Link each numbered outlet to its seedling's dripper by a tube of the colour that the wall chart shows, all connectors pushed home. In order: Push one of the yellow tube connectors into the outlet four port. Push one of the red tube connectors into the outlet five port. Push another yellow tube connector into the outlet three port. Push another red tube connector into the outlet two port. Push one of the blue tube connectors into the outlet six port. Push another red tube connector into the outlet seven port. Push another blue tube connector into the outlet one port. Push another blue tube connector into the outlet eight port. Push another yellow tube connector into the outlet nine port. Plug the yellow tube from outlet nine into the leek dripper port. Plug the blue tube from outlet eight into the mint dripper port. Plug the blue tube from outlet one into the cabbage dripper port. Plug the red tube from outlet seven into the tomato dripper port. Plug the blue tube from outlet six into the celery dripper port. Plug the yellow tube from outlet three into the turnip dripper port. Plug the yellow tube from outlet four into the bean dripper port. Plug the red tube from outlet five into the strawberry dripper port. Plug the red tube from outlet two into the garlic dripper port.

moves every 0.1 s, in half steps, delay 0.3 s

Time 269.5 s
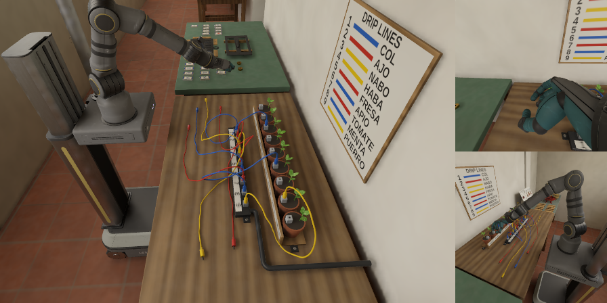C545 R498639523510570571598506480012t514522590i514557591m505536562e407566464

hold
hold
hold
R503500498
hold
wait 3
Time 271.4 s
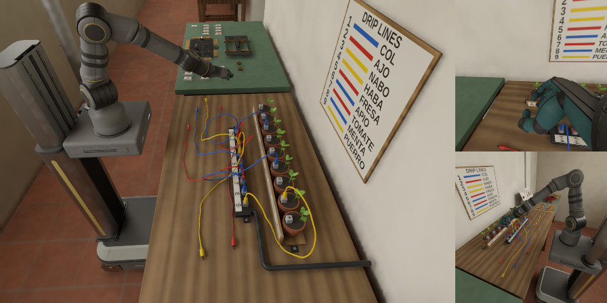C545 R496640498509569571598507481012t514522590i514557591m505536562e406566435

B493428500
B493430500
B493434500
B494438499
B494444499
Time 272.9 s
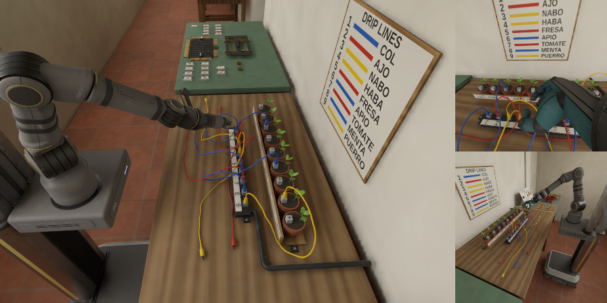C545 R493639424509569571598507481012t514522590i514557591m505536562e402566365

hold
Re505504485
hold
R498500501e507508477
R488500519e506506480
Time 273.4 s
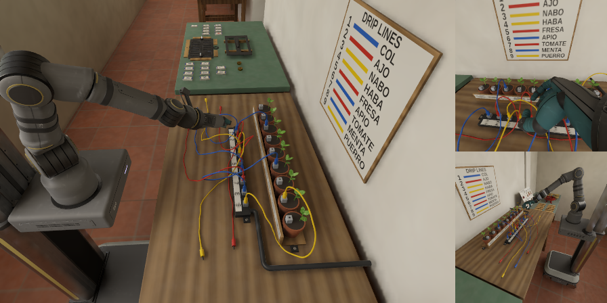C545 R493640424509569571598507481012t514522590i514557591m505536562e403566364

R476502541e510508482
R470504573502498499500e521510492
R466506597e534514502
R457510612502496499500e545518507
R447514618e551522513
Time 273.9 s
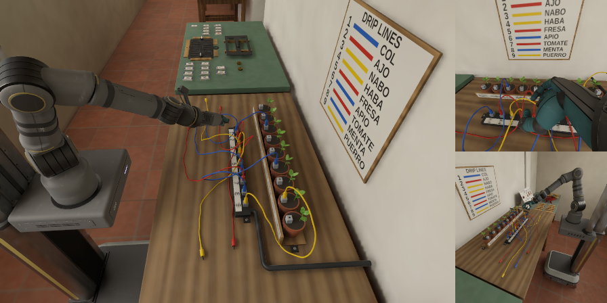C545 R490640430509569571598507481012t514522590i514557591m505536562e404568360

R439524614503496501500
R434536610
R435554600503496501500
R437572591
R443590578502496499500
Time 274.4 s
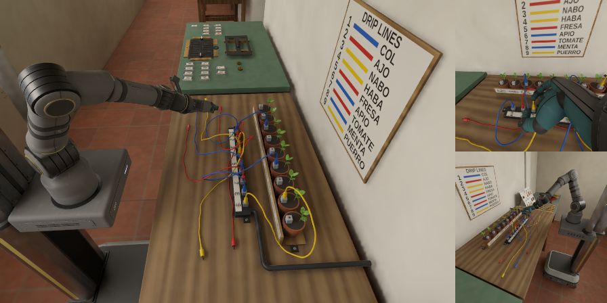C545 R479644454508568573598507483012t514522590i514557591m505536562e415573363

R445600567
R445608556502496499500e578588553
R443612548
R441614542503498501500
R439612538503498501500
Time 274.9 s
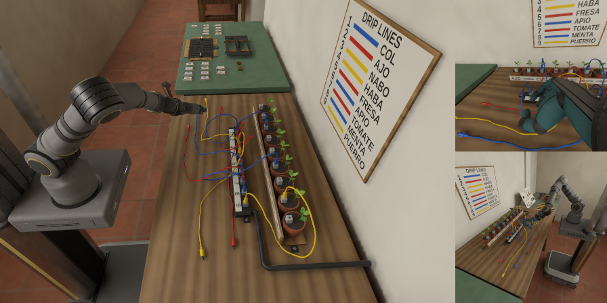C545 R467662470506568573599507486012t514522590i514557591m505536562e432587373

R451612535
R465610531e527594558
R482596523
R492574517
R496544509
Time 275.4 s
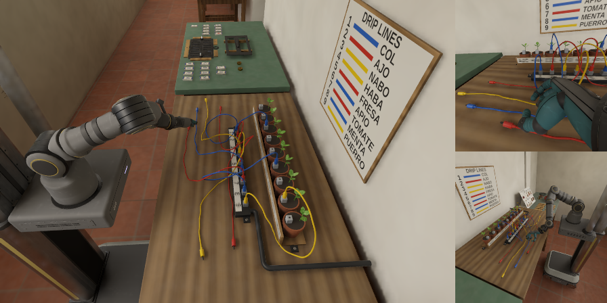C545 R456686479505567574599507487012t514522590i514557591m505536562e442606387

hold
hold
hold
hold
hold
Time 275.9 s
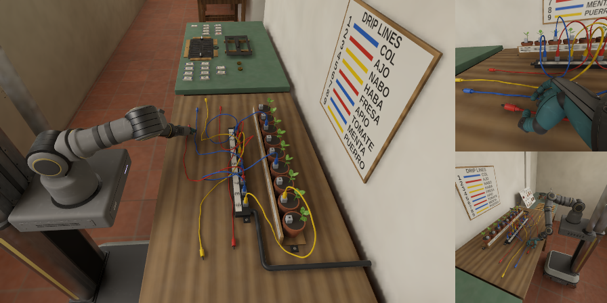C545 R454696482505567574599507487012t514522590i514557591m505536562e443615391

hold
R501496497
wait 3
R502502515500496500500
R504508533500492500500
R505514549500490500500
R503520554500490500500
R502524541
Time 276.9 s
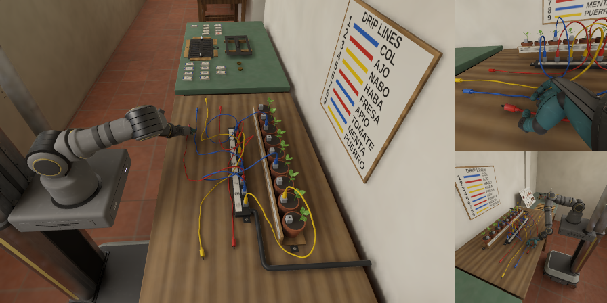C545 R455696483504567574599507488012t514522590i514557591m505536562e443615392

R502524522
R500518507
hold
hold
hold
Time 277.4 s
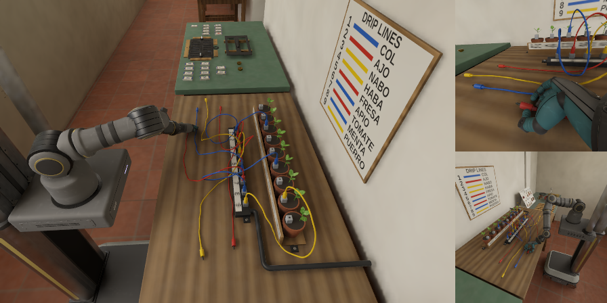C545 R455701491501567574600507493012t514522590i514557591m505536562e442620398

Ri500499500
Rt500505500i500495500
hold
Ri500496500
Rt500499500i500496500
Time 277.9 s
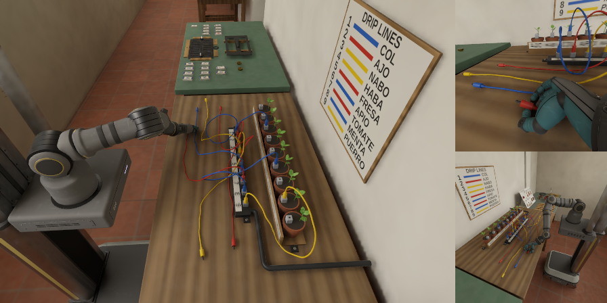C545 R455701491501567574600507493010t514523590i515556591m505536562e442620398

Rt500497500i501496501
Ri501496501
Rt500498500i501495500
Ri500494500
Rt500501500i500499499
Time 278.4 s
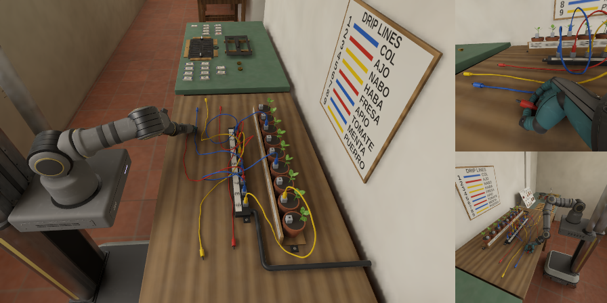C545 R455701491501567574600507493006t514524591i516549592m505536562e442620398

Rt500505499i500497498m500500499
Rt501508498i501495497m500500497
Rt501508497i501494497
Ri501494497m500500497
Ri501494497m500500497
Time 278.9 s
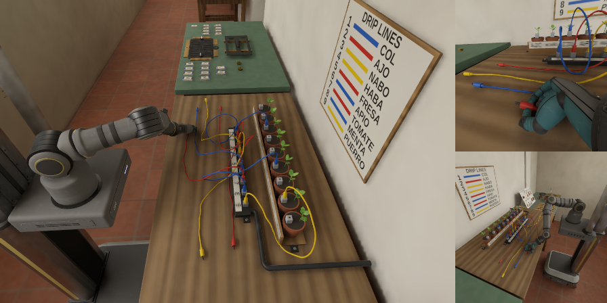C545 R455701492501567574600507493004t514525591i516546592m505536561e442620398

hold
Rt500507497i501493497m500500497
hold
hold
R502478499t501510496i502490495m500500498
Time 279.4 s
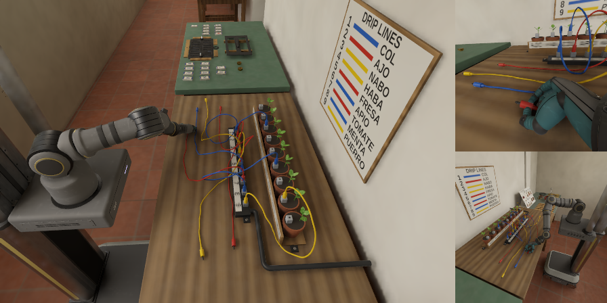C545 R455701492501567574600507493003t515526590i516546592m505537557e442620398

R501452497t501512494i502489493m500500498
R505416492500498500500t501511495i502490494e497438473
R507390484497498499500t501507497i501493496m500501498e493418462
R515374474488496496500t501506497i500495497e481394455
R516366466479492492500t501507497i500494497e463378457
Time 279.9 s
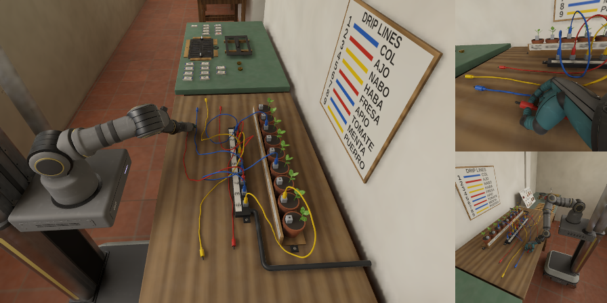C545 R455695491500567574600507493003t514526591i517546592m505537554e442615397

R520364457472490489500t501508496i501493496e445368454
R518368446466488488500t501509496i502491495e430370452
R517378430464488487500t501510495i502490494e417378446
R514390413462488488500t501511495i502489494e406388441
R512410395459488488500t502513494i502489493e398400439
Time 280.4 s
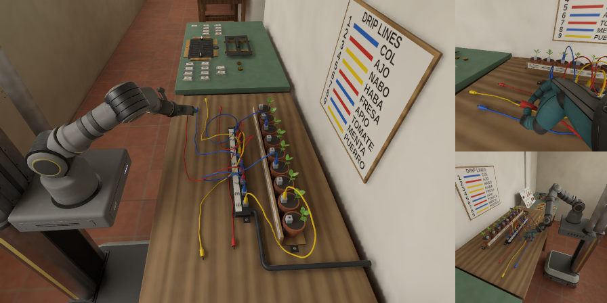C545 R459669484501577564600501498003t515526591i516546592m505538553e434591387

R511428382458486486500e390414441
R515446373455486485500e386428451
R524460369455486485500
R537472371454486487500
R550482377454486487500
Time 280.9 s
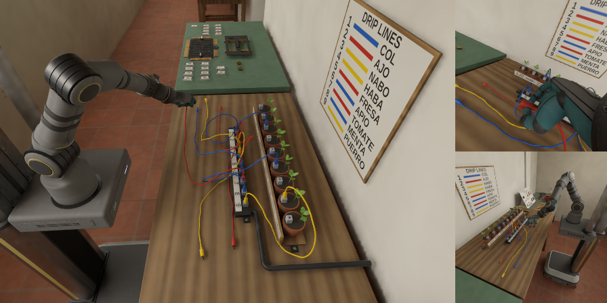C545 R462650462505591540599491508003t515526591i516546592m505538552e413570375

R563486382454486487500
R571488387455486485500
R576490391455486485500
R580492393454486484500
R582494397454486484500
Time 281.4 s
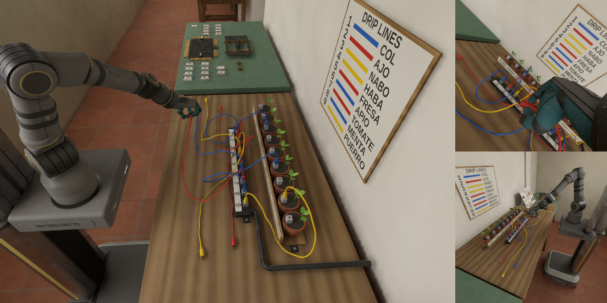C545 R472646436512599510597486522003t515526591i516546592m505538552e400565369

R586496396454486484500
R588498400455486485500
R591500400455486485500
R594502401455486485500
R596502402456486483500
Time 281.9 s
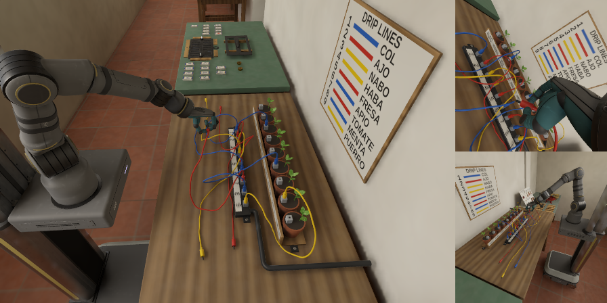C545 R490645413524595480592485537003t515526591i516546592m505538552e404567364

R596504402456486483500e548532472
R596504402457488484500e547536470
R595506400460488485500e547540470
R596508402461488487500e547542473
R598512401463488486500
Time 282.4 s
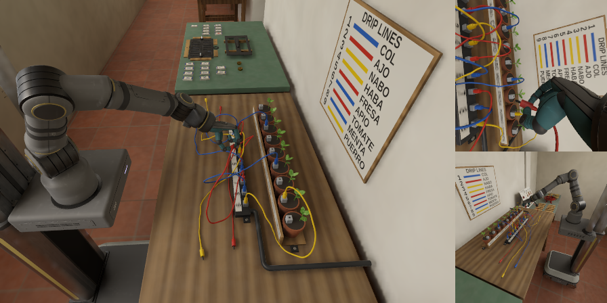C545 R510645392537581455586489550003t515526591i516546592m505538552e414573358

R598516401465488486500
R597522399468488487500
R595528403471490488500
R589544409480494491500e552576474
R583562417490496495500e553586476
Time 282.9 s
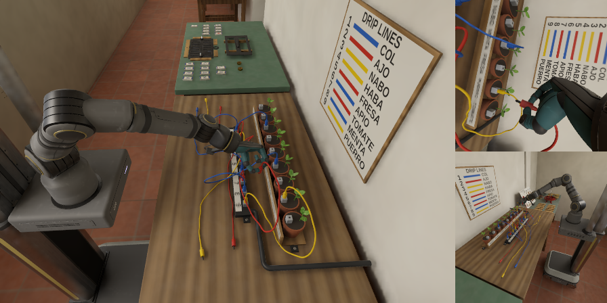C545 R531648371548563439580496559003t515526591i516546592m505538552e424583353

R568580431e549590476
R551588446e543586482
R530580469t500512494e531572485
R515564486
R504538495
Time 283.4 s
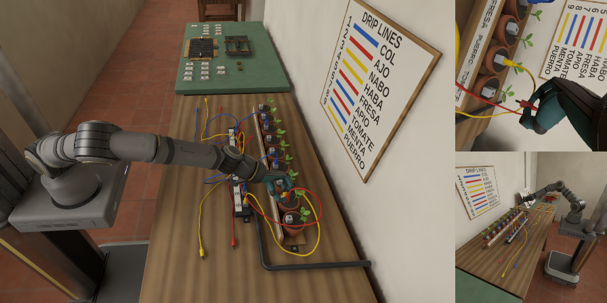C545 R548660354552555435578499562003t515526591i516546592m505538552e435599349

Rt500509496i502492496
Rt500506497i501495497
hold
hold
hold
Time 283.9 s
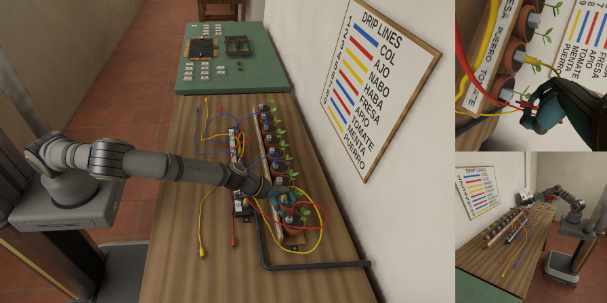C545 R549669352552555435578499562003t514526591i517546592m505538552e437606348

hold
R499500503
hold
hold
hold
hold
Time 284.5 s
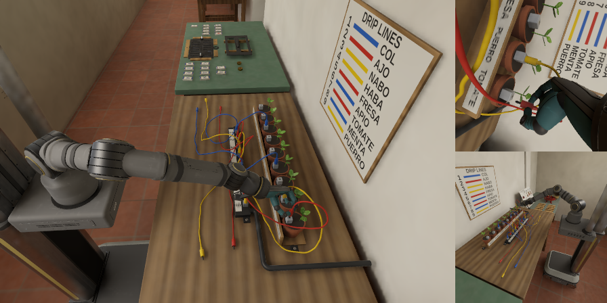C545 R549669352552555435578498562003t514526590i515546592m505538552e437606348

R501506502506500494500
R505512504511500488500
R504516502511500488500
R503514501
R500514500502500496500
R500514500
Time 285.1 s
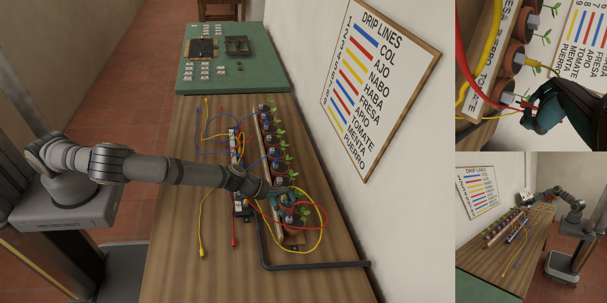C545 R550671353555556438578492562003t514526590i515546592m505538552e437609345

R500510500
Rt502507497i502492496
Rt502508497i502491495
Rt502509496i501490494
Rt502510496i500490494
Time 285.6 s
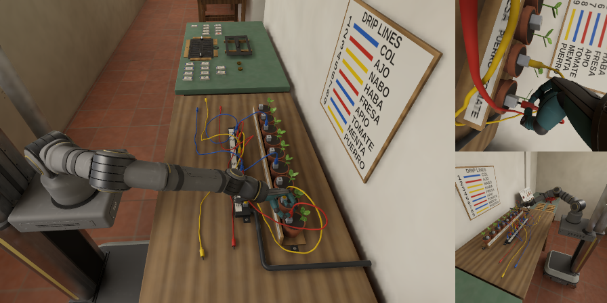C545 R550673353556555438578490562003t513526590i516547592m505538552e437611344

Rt503512495i499489493
Ri497488492
hold
Rt505512494i502488493
hold
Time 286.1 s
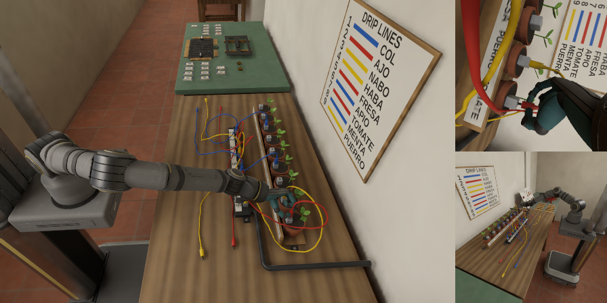C545 R550673353556556438578490562003t512527590i516546592m505538552e437612344

hold
hold
hold
R503506501498500504500t504515493i503487492
R503510501497500507500t505519489i504483488
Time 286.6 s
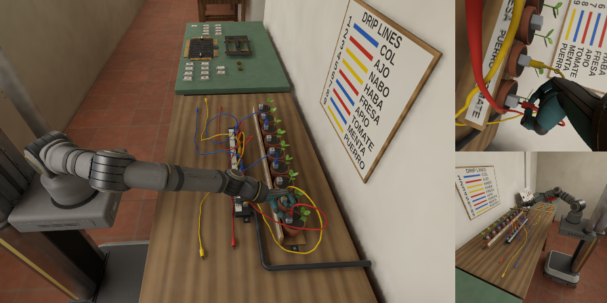C545 R550673353556555438578490562003t513526590i516546592m505538552e437612344

R503514501t505520489i504483487
R501514502502498503500i504482487
R500516500503492501500
R500516500503484501500
R500518500503478501500
R500518500501476502500
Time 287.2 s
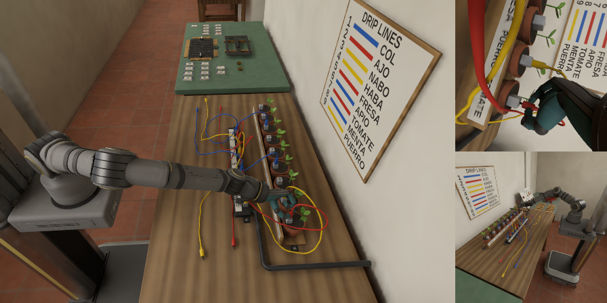C545 R550674353555556438578493562002t513527590i516546592m505538552e438611345

R500518500500476500500
R500518500500478500500
R502514499500484500500t507520488
hold
hold
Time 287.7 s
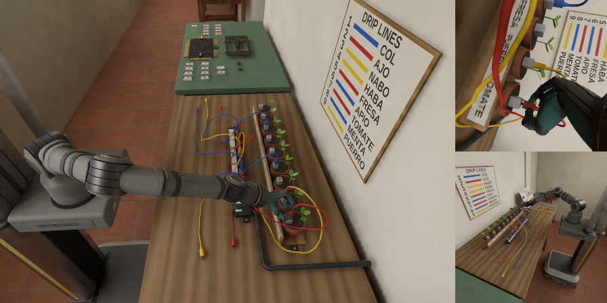C545 R550675353563557447568492573002t512527590i516546592m505538552e435614340

hold
R501506502t505516492i503485490
R501502502t502506498i501494497
R503500501t500499500i500501500
R499498503t500498500
R489486512t500498500i500502500
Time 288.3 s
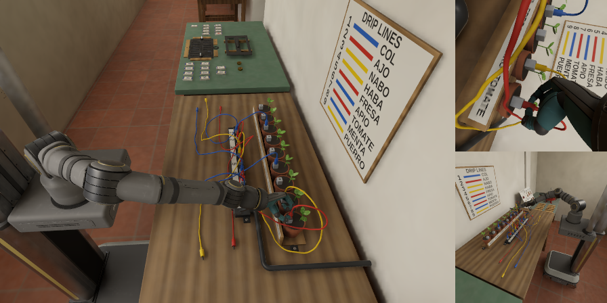C545 R550675353566557451564492576002t512527590i516546592m505538552e435615339

R473468521t500498500i500502500
R461436524t500495500i499507500m500500502e472432494
R454408521t501495500i499509499m500499505e461408501
R454388521501500502500t502498500i499507499m500498506e456392516
R454380529502500503500t502501500m500499506e450386534
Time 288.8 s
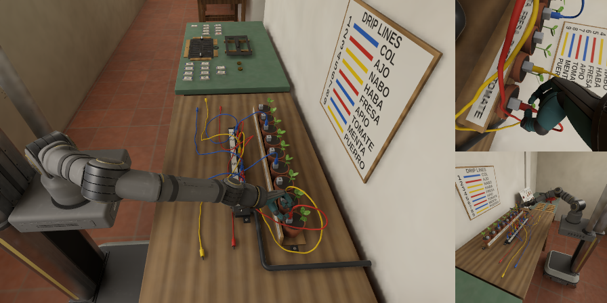C545 R548672355566557451564492576007t512524590i515549592m505538553e433609338

R449388546506502506500m500500505e450388548
R441406568509504506500
R434428586511506507500
R428446600513506506500
R425464606514506508500m500500501
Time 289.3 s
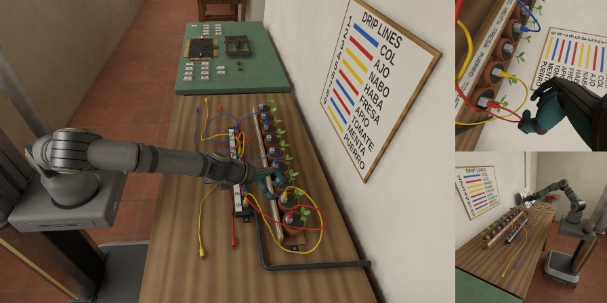C545 R538650362565559452564491576013t514521590i514557591m505536561e423587344

R423474610514504508500e458448557
R424484612513504509500e463458554
R424490612513504509500
R424494612513506509500
R423496610514506508500
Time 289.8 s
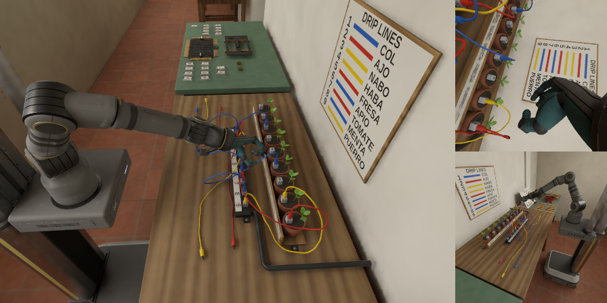C545 R522640384560566455568487573012t514522590i514557591m505536562e413573357

R424498609511506507500e477480543
R427498605510504505500e484486534
R437500591508504505500
R447500573508502505500
R467500545
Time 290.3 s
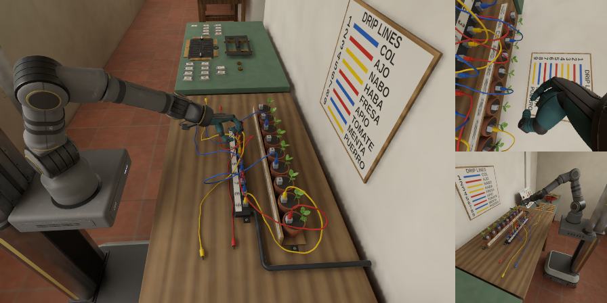C545 R506639407555573459571484569012t514522590i514557591m505536563e408568367

hold
R496500505
hold
hold
hold
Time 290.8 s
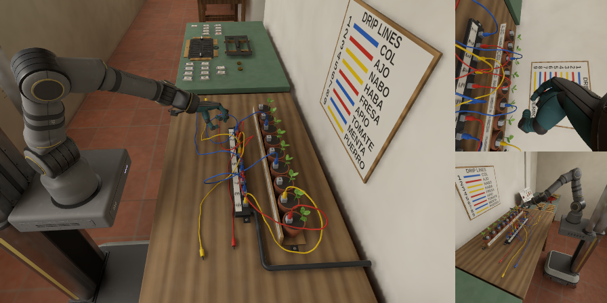C545 R497640419553575461572483567012t514522590i514557591m505536563e406567370

hold
R503500498
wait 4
B501504500
B504515500
B507530500
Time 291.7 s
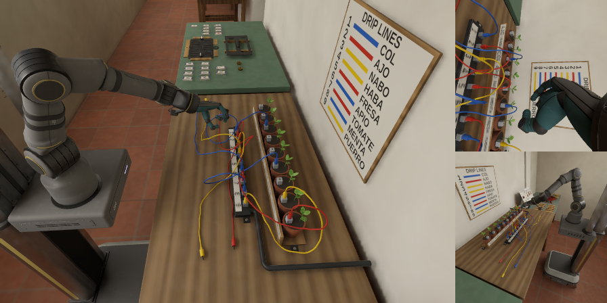C545 R497640419553575462572483567012t514522590i514557591m505536563e407567370

B511544500
B513553500
B514556500
B513554500
B511546500
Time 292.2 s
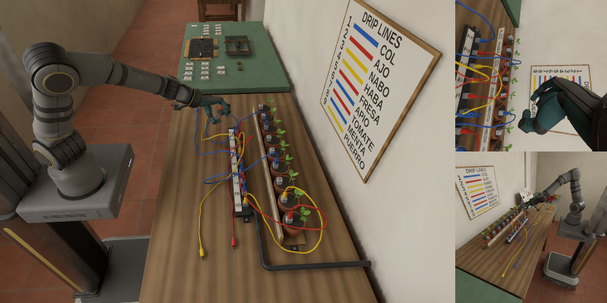C545 R500639433553576462572483567012t514522590i514557591m505536563e410567386

B508534499
B505518499
R499498491
hold
hold
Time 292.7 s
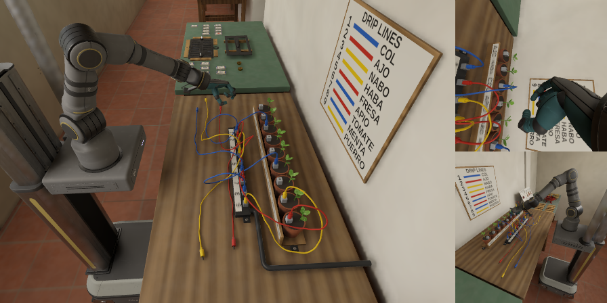C545 R505640457553575461572484567012t514522590i514557591m505536563e414567407

hold
hold
hold
R488502515508502505500
R473508536517506508500
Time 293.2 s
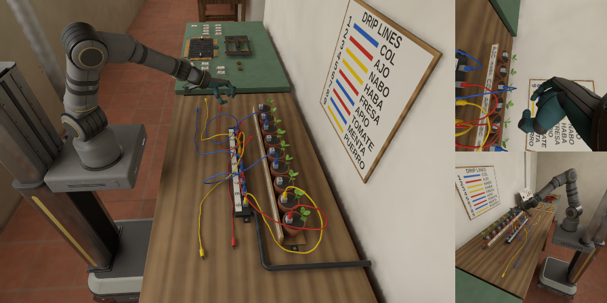C545 R505640457553575461572484567012t514522590i514557591m505536563e414567407

R458512557527510514500
R451514569534514516500
R449514572538516519500
R448516571539516520500
R452516566540514522500
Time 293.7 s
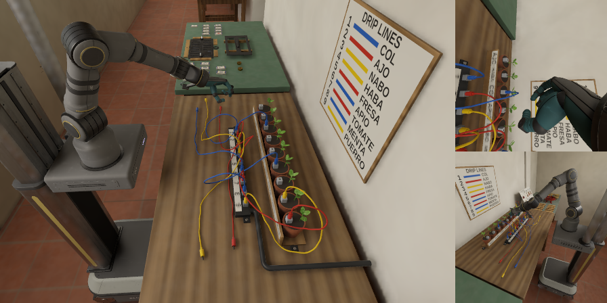C545 R500641463548582468576481563012t514522590i514557591m505536563e415567408

R453518565540514522500e521510499
R456518561540514522500e523512500
R455520559540516522500e524512501
R458520557539516520500e524512504
R459524554541516519500
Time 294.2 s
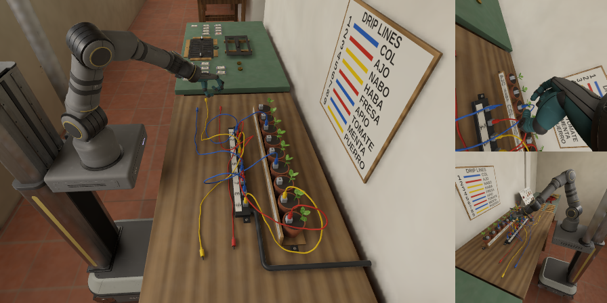C545 R489645478532594488585477547012t514522590i514557591m505536563e418569409

R460528553541514519500
R459532552542514521500
R461538551540514522500
R463542549540514522500
R465548546539516520500
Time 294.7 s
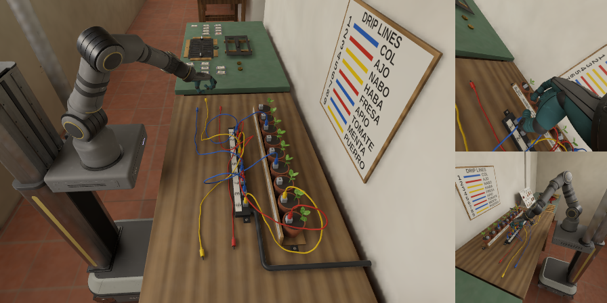C545 R479650491518598513593479531012t514522590i514557591m505536563e423572411

R467554542541516519500e558548506
R469560541541516519500
R470566538542514521500
R471572537542514521500
R470578535542514521500
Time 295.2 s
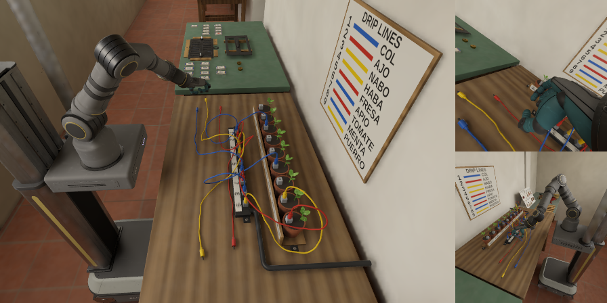C545 R471660502506592539598487515012t514522590i514557591m505536563e434580413

R473584536541516519500e568612511
R474590538539516520500e563626515
R477600535534514516500
R482602532525510513500
R489592524516506507500
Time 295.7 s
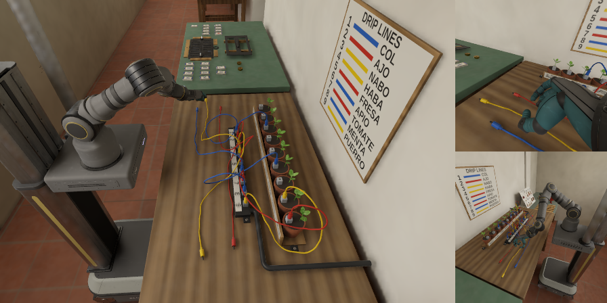C545 R465676511499577564600499502012t514522590i514557591m505536563e448600415

R495574518
R498546508503500501500
R499522503
hold
hold
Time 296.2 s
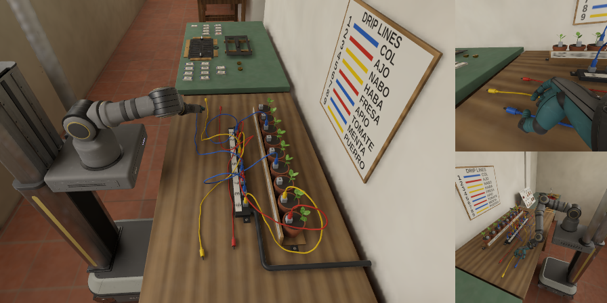C545 R462695518498567574600507497012t514522590i514557591m505536563e453619421

hold
hold
hold
R502496499
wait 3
R502502515
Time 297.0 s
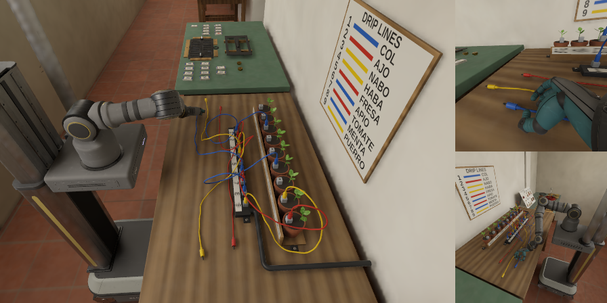C545 R462696518498567574600507497012t514522590i514557591m505536563e453619421

R503508531500498500500
R502516548
R501520551
R501524539500498500500
R501524521
R501518506
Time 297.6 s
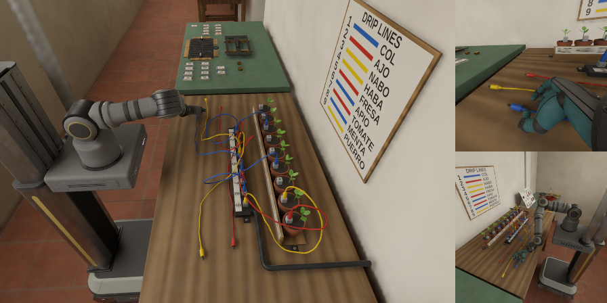C545 R462698525497567574600507498012t514522590i514557591m505536563e452622427

hold
hold
hold
Rt500505500i500496500
hold
